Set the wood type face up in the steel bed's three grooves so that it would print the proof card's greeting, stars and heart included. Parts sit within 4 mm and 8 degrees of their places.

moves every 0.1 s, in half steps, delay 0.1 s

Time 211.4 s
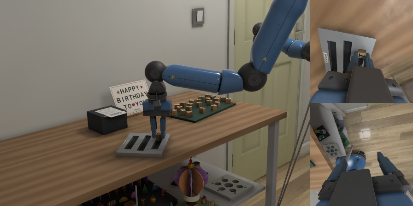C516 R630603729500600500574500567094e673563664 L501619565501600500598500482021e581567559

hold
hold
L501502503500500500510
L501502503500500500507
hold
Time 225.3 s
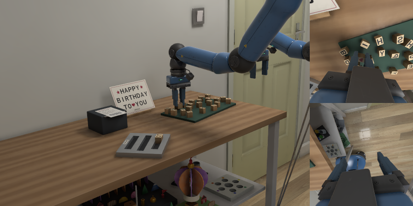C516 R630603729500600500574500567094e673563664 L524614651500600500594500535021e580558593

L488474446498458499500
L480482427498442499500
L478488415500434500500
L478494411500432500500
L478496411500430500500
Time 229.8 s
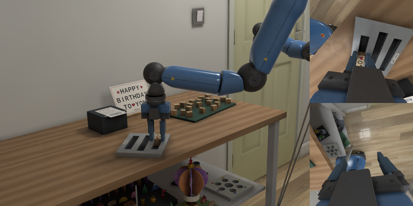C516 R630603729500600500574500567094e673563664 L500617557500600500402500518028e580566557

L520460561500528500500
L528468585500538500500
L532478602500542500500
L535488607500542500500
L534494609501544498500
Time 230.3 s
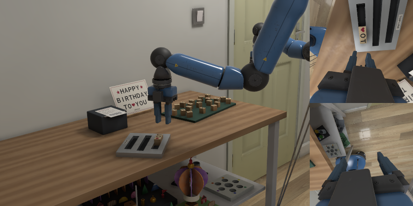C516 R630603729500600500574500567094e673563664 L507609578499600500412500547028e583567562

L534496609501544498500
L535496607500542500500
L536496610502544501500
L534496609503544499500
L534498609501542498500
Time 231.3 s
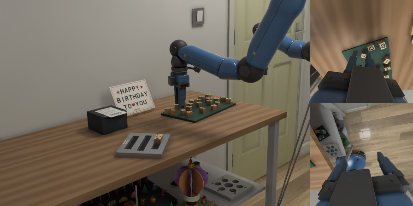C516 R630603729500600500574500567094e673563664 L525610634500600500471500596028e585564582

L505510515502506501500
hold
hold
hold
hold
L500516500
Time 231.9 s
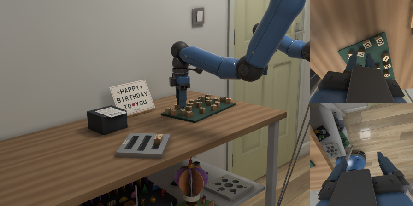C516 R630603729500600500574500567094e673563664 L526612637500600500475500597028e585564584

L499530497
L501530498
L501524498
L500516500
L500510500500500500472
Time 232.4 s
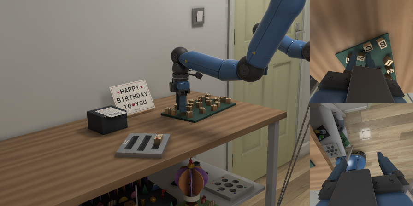C516 R630603729500600500574500567094e673563664 L525618637500600500475500597028e585564583

hold
hold
hold
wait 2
L500498500
L500486500
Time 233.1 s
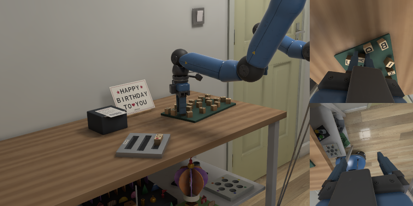C516 R630603729500600500574500567094e673563664 L525619637500600500475500597021e585564583

L500472500
L501462498
L498458493500498500500
L490462464500486500500
L479470430500472500500
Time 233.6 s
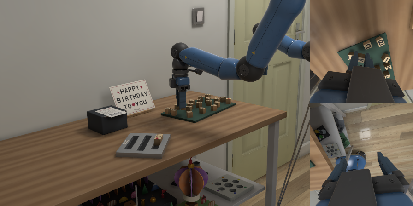C516 R630603729500600500574500567094e673563664 L525612636500600500475500597021e585564583

L472480404500464500500
L466488391498460499500
L464496384498456499500
L464498384500456500500
L464500384500456500500
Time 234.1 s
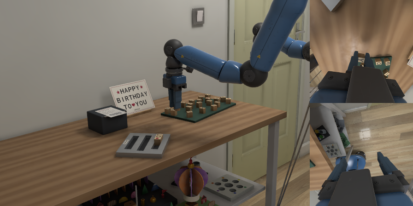C516 R630603729500600500574500567094e673563664 L517607610500600500443500582021e585567573

L464500384498456499500
L464500384497458501500
L464500384497458501500
L464502384498456499500
L465506387500456500500
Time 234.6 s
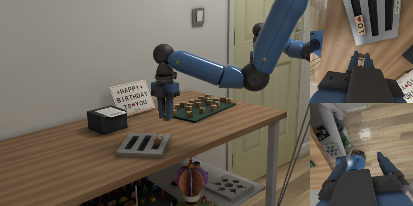C516 R630603729500600500574500567094e673563664 L508607581500600500417500556021e583567563

L469516401499462502500
L473522417497468501500
L482522444498478499500
L488518468500486500500
L495512485499492502500
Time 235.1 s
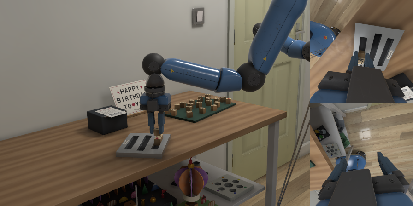C516 R630603729500600500574500567094e673563664 L500611553501600500402501522021e578565556

hold
hold
hold
L501512503
L501524503
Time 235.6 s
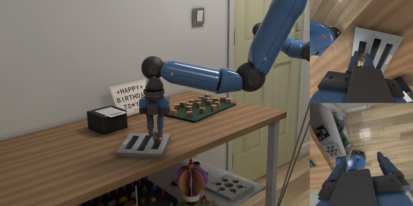C516 R630603729500600500574500567094e673563664 L499613552500600500402500518021e578565555

L500524500
L500518500
L500516500
L502514501
L500510504
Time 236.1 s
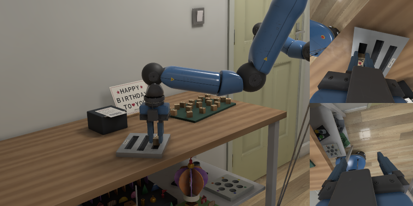C516 R630603729500600500574500567094e673563664 L499619552500600500402500518021e579566555

L500506506
L500504504
hold
hold
L502500501500500500510
L502500501500500500507
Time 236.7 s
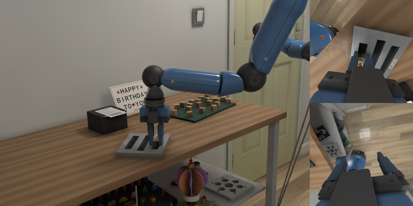C516 R630603729500600500574500567094e673563664 L499620553500600500402500518021e579566556

hold
hold
L500496500
L500480500
L502462505500502500500
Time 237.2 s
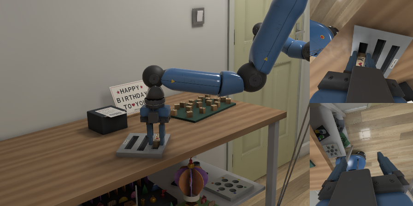C516 R630603729500600500574500567094e673563664 L499620553500600500402500518028e579566556

L513458533501506498500
L527466566501510498500
L538474591501514498500
L546480607503518499500
L546484611503518497500
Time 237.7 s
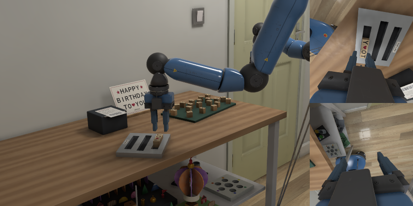C516 R630603729500600500574500567094e673563664 L504611566501600500403501525028e583567559

L547490609501516496500
L546494611503518499500
L546496611503518497500
L546496611503518497500
L546496611503516499500
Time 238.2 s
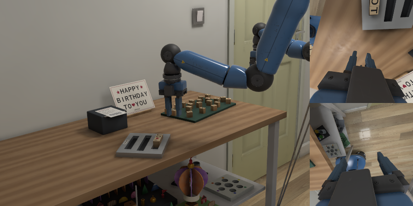C516 R630603729500600500574500567094e673563664 L517608596503600501409502541028e588569567

L548498612503516499500
L546498611503518497500
L546496611503518497500
L546496611504518500500
L543498612504516500500
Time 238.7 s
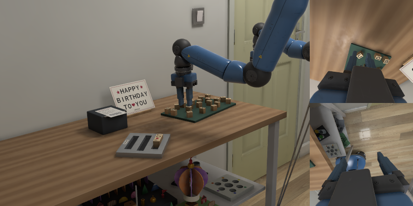C516 R630603729500600500574500567094e673563664 L531607627505600502417503556028e589567578

L544498610503516497500
L546496611503518497500
L546496611504518500500
L546498611504518500500
L546502611503516499500
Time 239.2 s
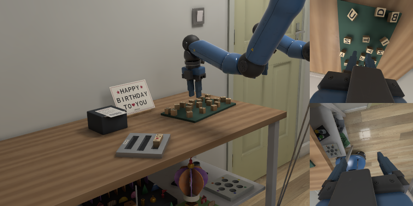C516 R630603729500600500574500567094e673563664 L543607658506600504428502569028e588561593

L546504611503516499500
L545506609504516500500
L538510598504516500500
L532514580504514500500
L521514557504510500500
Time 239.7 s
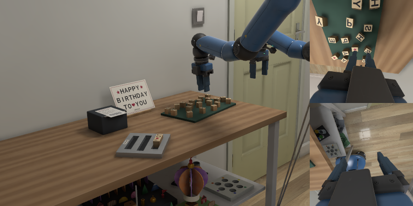C516 R630603729500600500574500567094e673563664 L555608685508600505438501579028e587548613

L513512535
L505506515503502499500
hold
L498498499500500500500
L498500499
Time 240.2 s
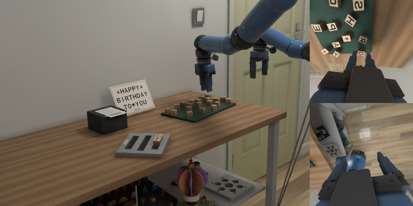C516 R630603729500600500574500567094e673563664 L560611697509599506444500583028e587540621

hold
hold
L500514500
L500528500
L500530500
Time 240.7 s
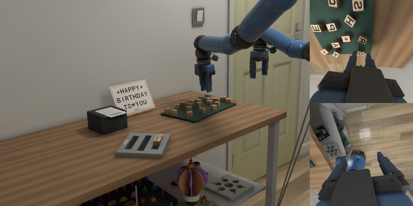C516 R630603729500600500574500567094e673563664 L560613697509599506444500583028e586539622

L500524500
L500516500
L501510498500500500472
hold
hold
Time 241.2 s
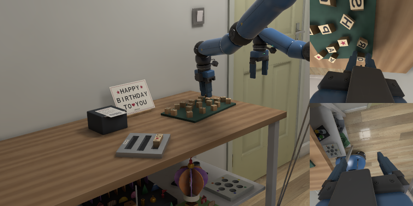C516 R630603729500600500574500567094e673563664 L560619697509599506444500583028e585537624

hold
hold
hold
L500498500
L500486500
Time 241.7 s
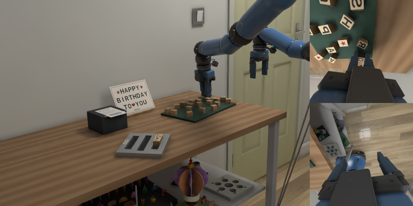C516 R630603729500600500574500567094e673563664 L560619697509599506444500583021e585537624

L500472500
L501462498
L498458493
L487466467500494500500
L473476434500490500500
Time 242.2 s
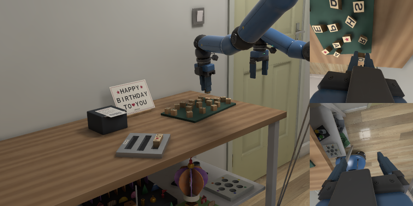C516 R630603729500600500574500567094e673563664 L559610696508599506443500582021e587541621

L463484409500486500500
L458488397498484499500
L457494392498484499500
L457496392498484499500
L457498392497484501500
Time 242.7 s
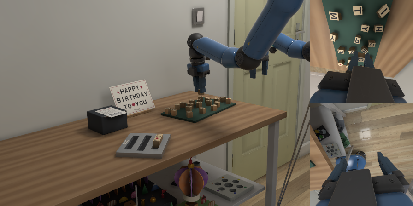C516 R630603729500600500574500567094e673563664 L549607673508599507433500575021e587557601

L457500392497484501500
L455502391500484500500
L455500391500484500500
L457500392498484499500
L456500394497484501500
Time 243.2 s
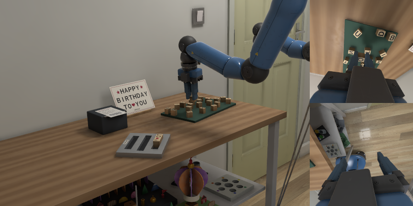C516 R630603729500600500574500567094e673563664 L536606640506599508422500562021e589565583

L456502394497484501500
L457502392500484500500
L457500392500484500500
L456500394497484501500
L456500394497484501500
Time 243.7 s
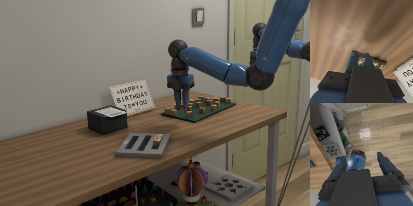C516 R630603729500600500574500567094e673563664 L524606610505599509413500550021e590569571

L456500394500484500500
L456500394500484500500
L454500393498484499500
L454502393498484499500
L456504394500484500500
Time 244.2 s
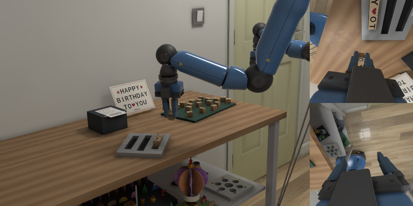C516 R630603729500600500574500567094e673563664 L512606581504599510407500536021e587569563

L456508394499484502500
L458512397499484502500
L462516409500486500500
L469518424498488499500
L477516447497492501500
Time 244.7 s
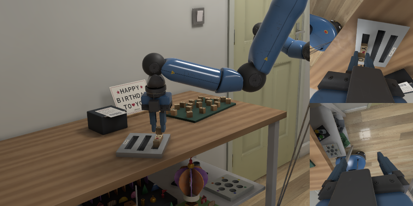C516 R630603729500600500574500567094e673563664 L501610554503599511402500522021e579566554

L487512467499496502500
L495506485
L499502497500498500500
hold
hold
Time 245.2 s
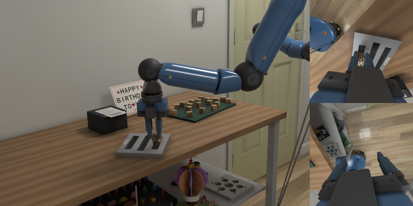C516 R630603729500600500574500567094e673563664 L498612547502599510402500518021e576564552

L500514500
L501526503
L501524503
L500518500
L500514500
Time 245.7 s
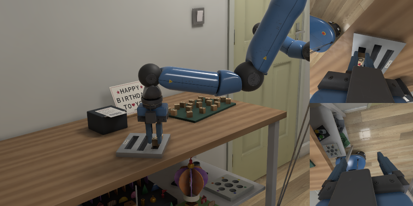C516 R630603729500600500574500567094e673563664 L498617548502599510402500518021e576564552

L500514500
L501512503
L502508505
hold
hold
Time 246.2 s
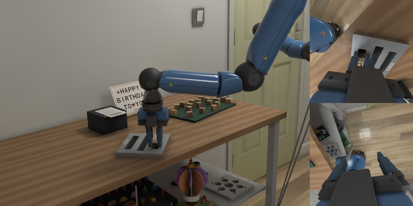C516 R630603729500600500574500567094e673563664 L498620548502599510402500518021e576565552

hold
L501500503500500500510
L501500503500500500507
hold
hold
hold
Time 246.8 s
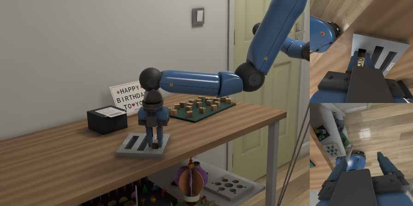C516 R630603729500600500574500567094e673563664 L498620548502599510402500518022e577565552

L498500499
L498488499
L500468500
L507458515500498500500
L521458546498492499500
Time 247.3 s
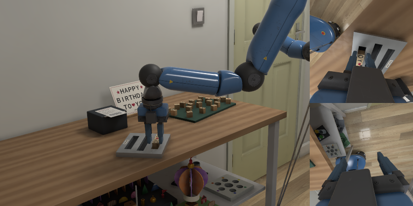C516 R630603729500600500574500567094e673563664 L498616549502599510402500518028e577565552

L534464575496488499500
L543474595496486499500
L548484606496484499500
L549492608496482499500
L549496608496482499500
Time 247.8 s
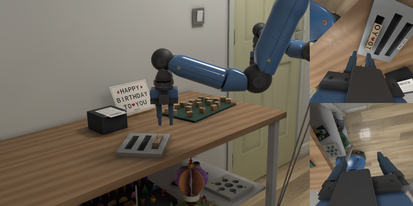C516 R630603729500600500574500567094e673563664 L509608573501600507400501505028e585568559

L549496608496484499500
L547496607497484501500
L547496607497484501500
L549498610496482499500
L549500610496482499500
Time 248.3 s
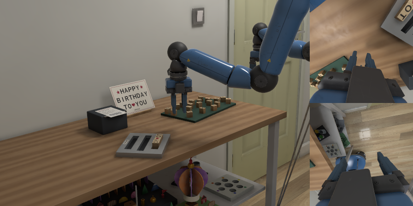C516 R630603729500600500574500567094e673563664 L521607600500600503400500491028e592570567

L544506600498484499500
L538514587500486500500
L529518566500490500500
L520518544500494500500
L511514523500496500500
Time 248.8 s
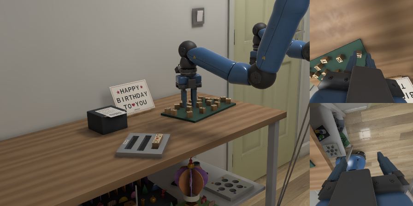C516 R630603729500600500574500567094e673563664 L533610626500600500403500476028e593569575

hold
hold
hold
L500500500
L500508500
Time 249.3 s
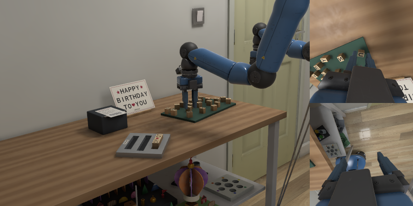C516 R630603729500600500574500567094e673563664 L534612628500600500403500475028e593568576

L500522500
L500530500
L500528500
L500520500
L500512500
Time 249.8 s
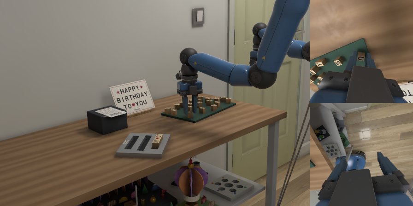C516 R630603729500600500574500567094e673563664 L534617628500600500403500475028e594569576

hold
L500500500
L500500500500500500472
hold
hold
hold
